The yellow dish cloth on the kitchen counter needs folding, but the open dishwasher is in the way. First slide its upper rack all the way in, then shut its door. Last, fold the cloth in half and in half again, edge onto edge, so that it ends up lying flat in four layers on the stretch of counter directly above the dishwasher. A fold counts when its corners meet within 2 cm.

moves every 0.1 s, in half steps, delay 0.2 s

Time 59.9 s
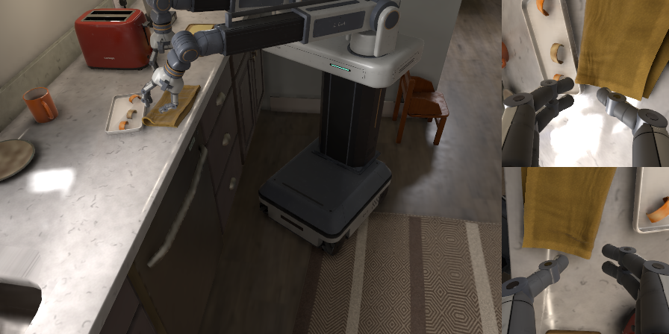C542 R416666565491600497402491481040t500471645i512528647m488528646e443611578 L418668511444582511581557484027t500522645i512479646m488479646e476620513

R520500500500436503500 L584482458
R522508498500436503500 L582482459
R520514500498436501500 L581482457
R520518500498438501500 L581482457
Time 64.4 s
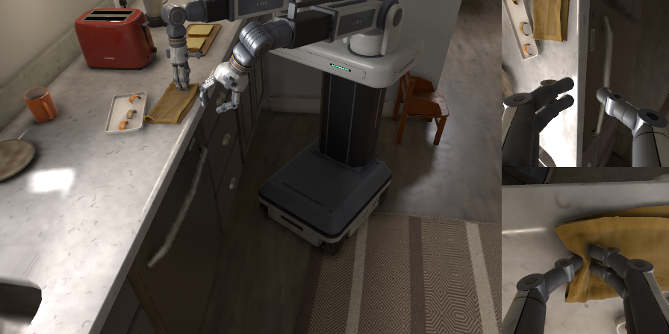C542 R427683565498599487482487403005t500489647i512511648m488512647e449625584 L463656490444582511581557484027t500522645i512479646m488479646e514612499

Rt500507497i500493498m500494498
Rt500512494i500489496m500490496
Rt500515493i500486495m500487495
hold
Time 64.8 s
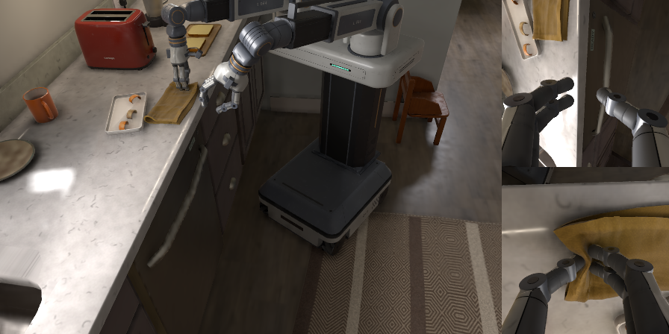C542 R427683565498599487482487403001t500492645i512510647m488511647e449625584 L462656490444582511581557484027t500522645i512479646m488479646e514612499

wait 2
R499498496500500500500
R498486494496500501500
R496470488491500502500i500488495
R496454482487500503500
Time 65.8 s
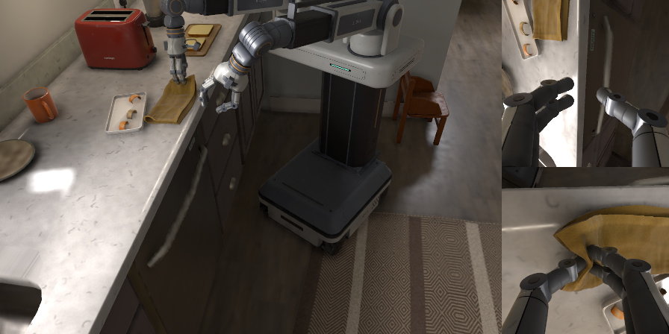C542 R425672560496597476482476405000t500493645i512509647m488510647e449617586 L462656490444582511581557484027t500522645i512479646m488479646e514612499

R478480439491500502500
R479494438493500501500
R483510442494500502500
R487520447
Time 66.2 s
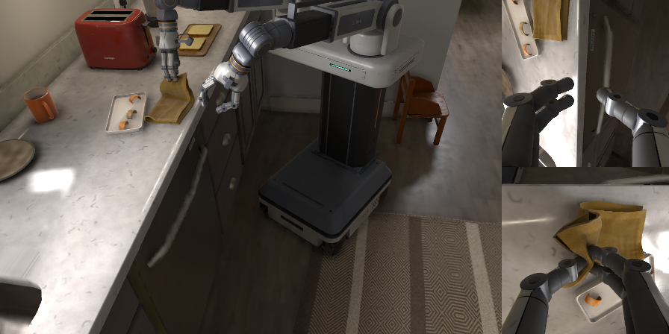C542 R420665549494595468483468407000t500493645i512509647m488510647e444613578 L462656490444582511581557484027t500522645i512479646m488479646e514612499

R490524452
R492524458
R495518468
R497512480
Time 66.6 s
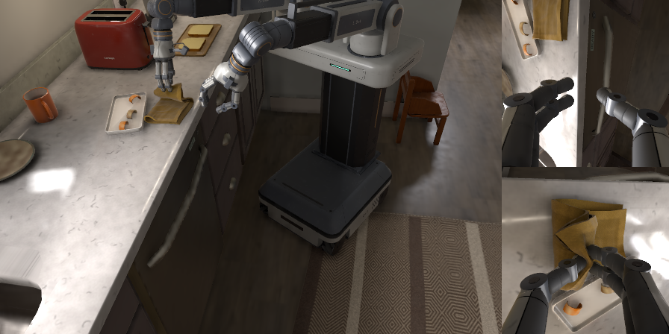C542 R417669538494594466483466408000t500493645i512509647m488510647e442617570 L462656490444582511581557484027t500522645i512479646m488479646e514612499

hold
hold
R500502497
hold
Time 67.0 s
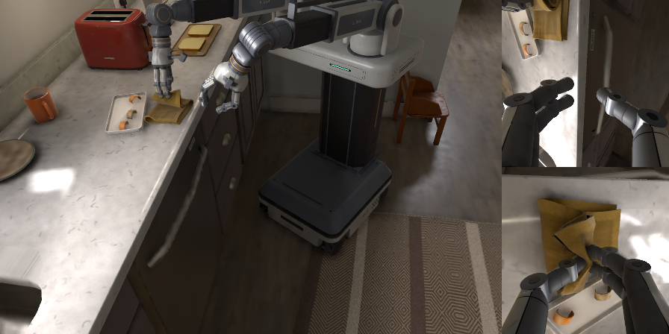C542 R417671535493594466483465408000t500493645i512509647m488510647e441618568 L462656490444582511581557484027t500522645i512479646m488479646e514612499

hold
R499504493
R499506486
R498508478
R497510474
R496510472
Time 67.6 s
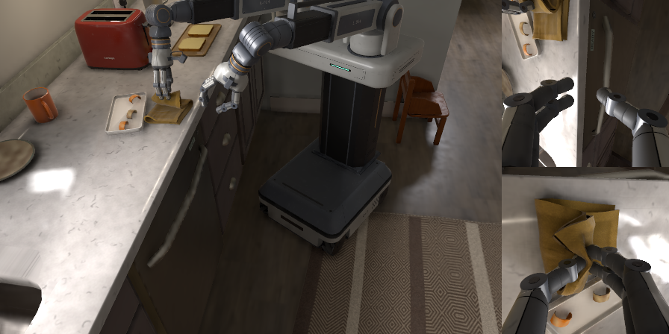C542 R417672533494594466483465408000t500493645i512509647m488510647e441619566 L462656490444582511581557484027t500522645i512479646m488479646e514612499

R496512472
R499514476
R498516478
R499514483
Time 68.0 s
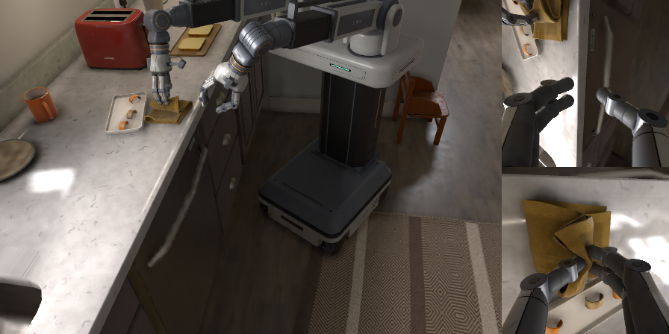C542 R416674527493594466483465408000t500493645i512509647m488510647e440620562 L462656490444582511581557484027t500522645i512479646m488479646e514612499

R500512490
R501506494
hold
hold
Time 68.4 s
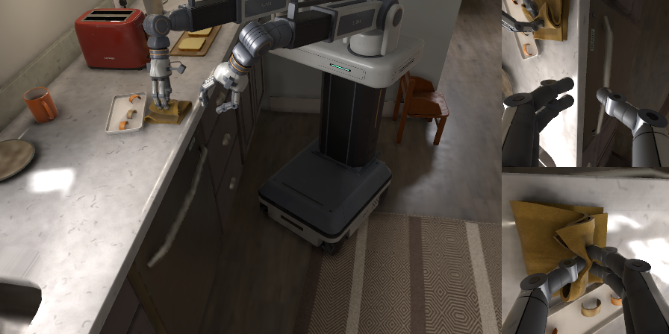C542 R416676526493594466483465408000t500493645i512509647m488510647e439622560 L462656490444582511581557484027t500522645i512479646m488479646e514612499

R500494500506500498500
R501484504513500497500
R504476512520500497500
R507474522526500495500
R509478531531500494500
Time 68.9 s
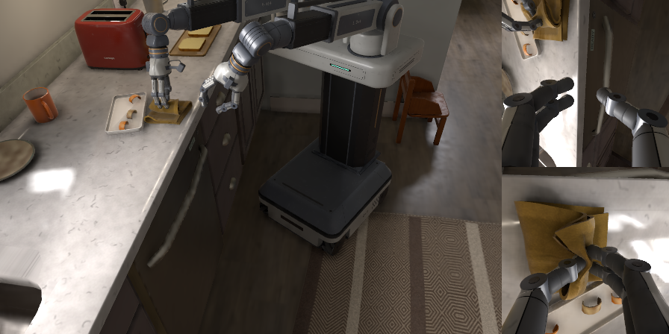C542 R416674527495596472483472406000t500493645i512509647m488510647e439618557 L462656490444582511581557484027t500522645i512479646m488479646e514612499

R507488532533500494500
R504498515531500494500
R502508493528500493500
R497516477526500495500
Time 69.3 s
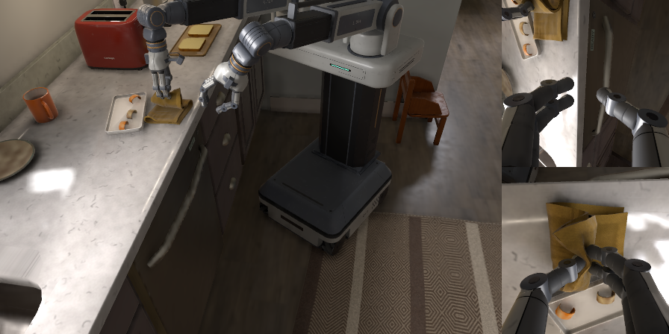C542 R418669534499600494482494402000t500493645i512509647m488510647e437613551 L462656490444582511581557484027t500522645i512479646m488479646e514612499

R494522469525500496500
R495524471518500496500
R497524477512500499500
R498520484507500499500
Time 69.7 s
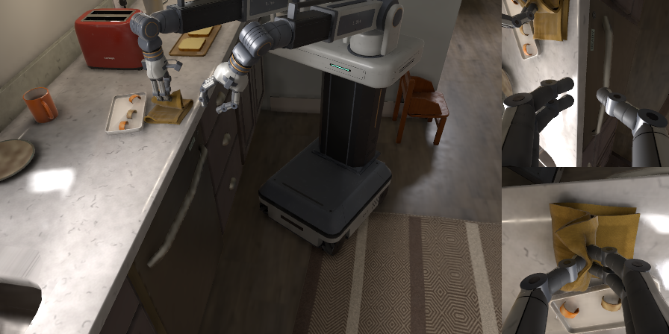C542 R417673530502599512482512402000t500493646i512509647m488510647e433617537 L462656490444582511581557484027t500522645i512479646m488479646e514612499

R499514488504500499500
R499508493
hold
hold
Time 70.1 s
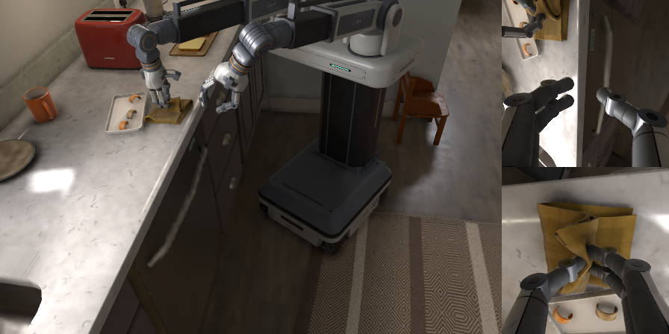C542 R417676527503599517482517403000t500493646i512508647m488510647e433619533 L462656490444582511581557484027t500522645i512479646m488479646e514612499

hold
R500492500498500501500
R501480504494500502500
R502464509491500502500
R502452509488500501500
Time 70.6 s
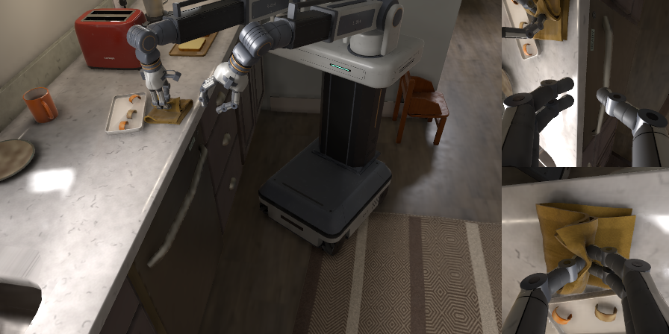C542 R417675528503599515482516403000t500493646i512508647m488510647e433617535 L462656490444582511581557484027t500522645i512479646m488479646e514612499

R501438507487500503500
R501430502487500503500
R499426496488500501500
R498428491490500500500
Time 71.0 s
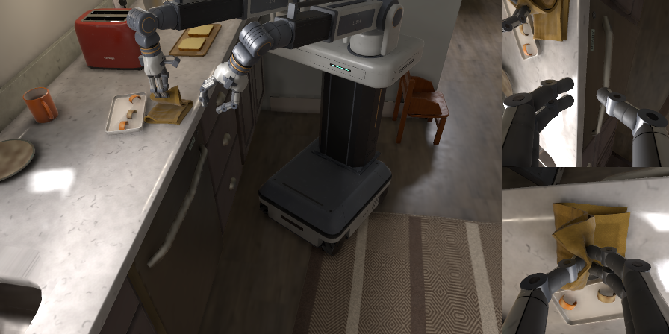C542 R417663530501600506482506402000t500493646i512508647m488510647e435606542 L462656490444582511581557484027t500522645i512479646m488479646e514612499

R499432488493500501500
R497436487494500502500
R497446487496500501500
R499458488496500501500
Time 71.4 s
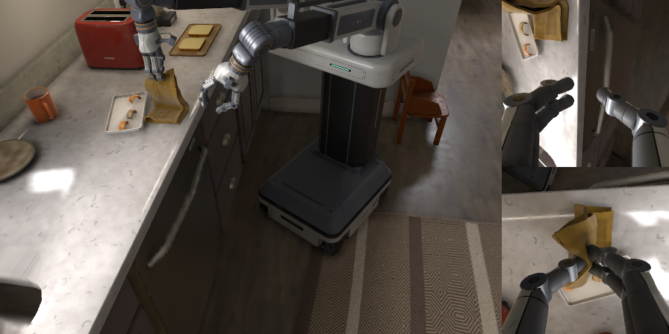C542 R417647528500600499482499402000t500493645i512508647m488510647e435592543 L462656490444582511581557484027t500522645i512479646m488479646e514612499

R499472488
R498482491
hold
R500500497
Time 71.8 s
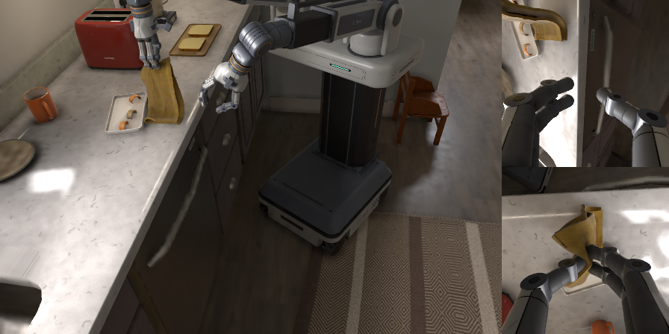C542 R416638526499600496482496402000t500493645i512508647m488510647e434586542 L462656490444582511581557484027t500522645i512479646m488479646e514612499

hold
hold
hold
hold
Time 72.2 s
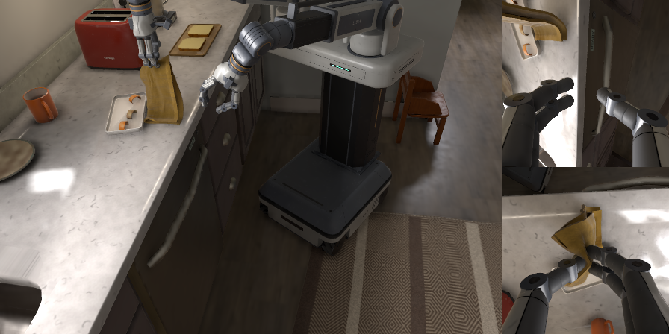C542 R416638526499600496482496402000t500493645i512508647m488510647e434586542 L462656490444582511581557484027t500522645i512479646m488479646e514612499

hold
R501498494498500501500
R500492490497500500500
R499484488496500501500
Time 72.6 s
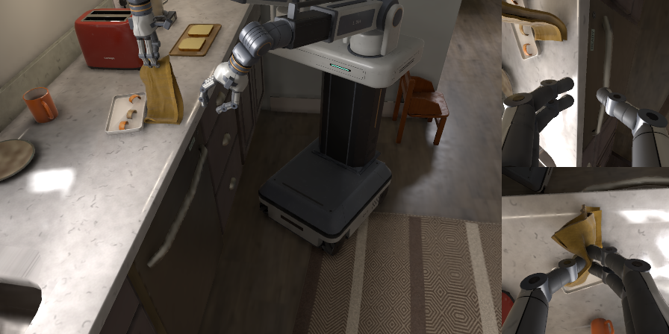C542 R416638526499600496482496402000t500493645i512508647m488510647e434586543 L462656490444582511581557484027t500522645i512479646m488479646e514612499

R499478486494500502500
R499476486493500501500
R499480486493500501500
R499486488
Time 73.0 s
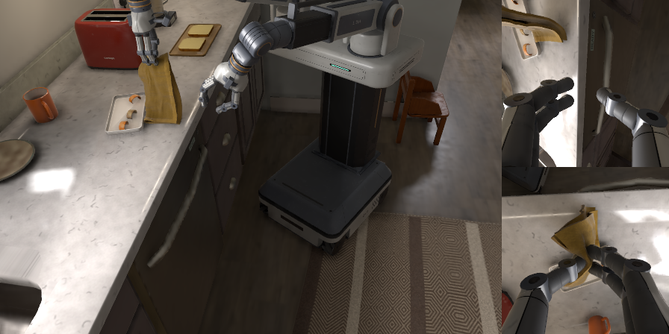C542 R416633524498600492482492402000t500493645i512509647m488510647e434582543 L462656490444582511581557484027t500522645i512479646m488479646e514612499

R501492492498500501500
hold
R500500497
hold
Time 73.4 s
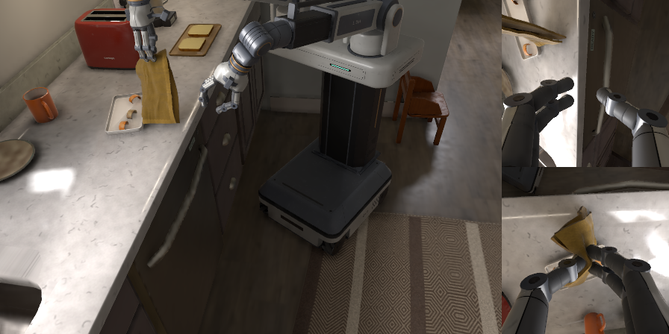C542 R416630523498599490482489402000t500493645i512509647m488510647e435580543 L462656490444582511581557484027t500522645i512479646m488479646e514612499

hold
hold
hold
hold
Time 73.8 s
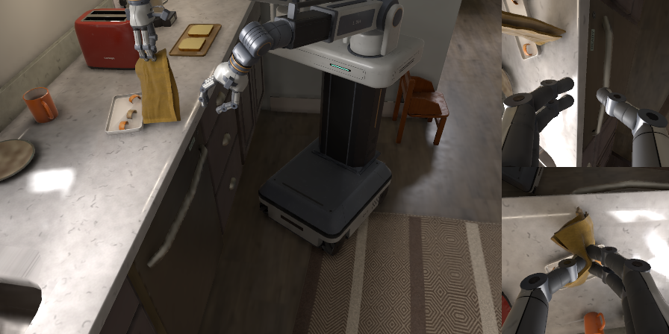C542 R416630523498599490482489402000t500493645i512509647m488510647e435580543 L462656490444582511581557484027t500522645i512479646m488479646e514612499

hold
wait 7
R502508503
R506516511
R509524518
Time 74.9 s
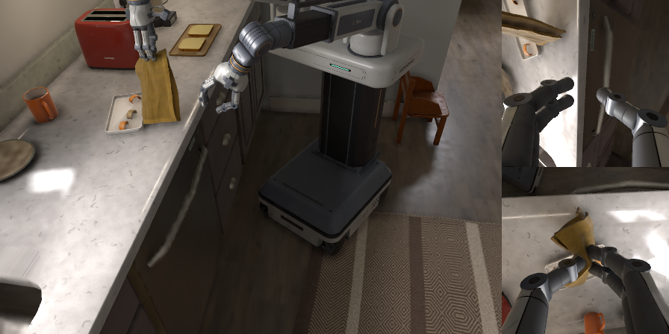C542 R416630523498599490482489402000t500493645i512509647m488510647e435580543 L462656490444582511581557484027t500522645i512479646m488479646e514612499

R511532524497500500500
R509540528
R508544529497500500500
R509544531496500501500
